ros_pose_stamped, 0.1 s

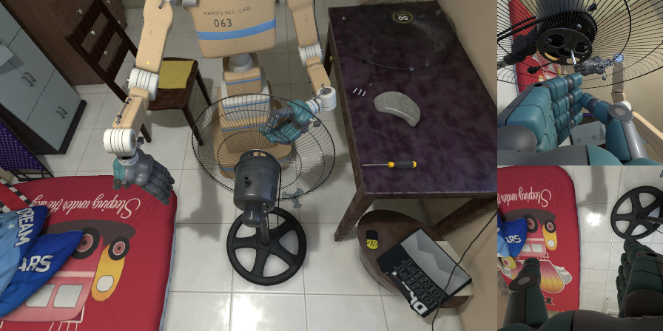R 664 -429 805, 4 -16 -99, 20 97 -15, 156, tips 0 -96 181, 43 93 184, 14 93 184, -14 93 184, -43 93 184. L 530 61 843, 39 -92 -6, -30 -19 94, 0, tips 0 11 178, 43 -6 183, 14 -6 183, -14 -6 183, -43 -6 183. Camera 1178 -23 1695, -52 -1 -86, 12 99 -9
right_pose: {position: {x: 0.6637, y: -0.4292, z: 0.8055}, orientation: {x: 0.098, y: 0.992, z: -0.080, w: 0.029}}
right_gripper: {position: 0.1564}
right_thumb: {thumb_x: 0.0000, thumb_y: -0.0959, thumb_z: 0.1806}
right_index: {index_x: 0.0427, index_y: 0.0929, index_z: 0.1837}
right_middle: {middle_x: 0.0142, middle_y: 0.0929, middle_z: 0.1837}
right_ring: {ring_x: -0.0142, ring_y: 0.0929, ring_z: 0.1837}
right_little: {little_x: -0.0427, little_y: 0.0929, little_z: 0.1837}
left_pose: {position: {x: 0.5299, y: 0.0606, z: 0.8431}, orientation: {x: 0.727, y: 0.016, z: 0.254, w: 0.637}}
left_gripper: {position: 0.0000}
left_thumb: {thumb_x: 0.0000, thumb_y: 0.0112, thumb_z: 0.1783}
left_index: {index_x: 0.0427, index_y: -0.0057, index_z: 0.1826}
left_middle: {middle_x: 0.0142, middle_y: -0.0057, middle_z: 0.1826}
left_ring: {ring_x: -0.0142, ring_y: -0.0057, ring_z: 0.1826}
left_little: {little_x: -0.0427, little_y: -0.0057, little_z: 0.1826}

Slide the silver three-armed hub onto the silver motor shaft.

right_pose: {position: {x: 0.6639, y: -0.4291, z: 0.8054}, orientation: {x: 0.098, y: 0.991, z: -0.081, w: 0.029}}
left_pose: {position: {x: 0.5334, y: 0.0568, z: 0.8411}, orientation: {x: 0.725, y: 0.035, z: 0.253, w: 0.640}}
left_gripper: {position: 0.0047}
left_thumb: {thumb_x: 0.0000, thumb_y: 0.0202, thumb_z: 0.1798}
left_index: {index_x: 0.0427, index_y: -0.0142, index_z: 0.1836}
left_middle: {middle_x: 0.0142, middle_y: -0.0147, middle_z: 0.1836}
left_ring: {ring_x: -0.0142, ring_y: -0.0147, ring_z: 0.1836}
left_little: {little_x: -0.0427, little_y: -0.0142, little_z: 0.1836}
